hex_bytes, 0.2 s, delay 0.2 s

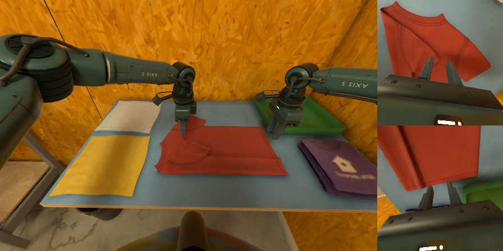R 309 366 391, 0 100 0, 3 0 100, 34. L -18 375 423, 0 100 0, 2 0 100, 32. Base. Camera 1247, 0 65 76, 100 0 0

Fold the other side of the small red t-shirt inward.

7FE80180A800800800B0D7E18BD7FE800800800B4E800800800
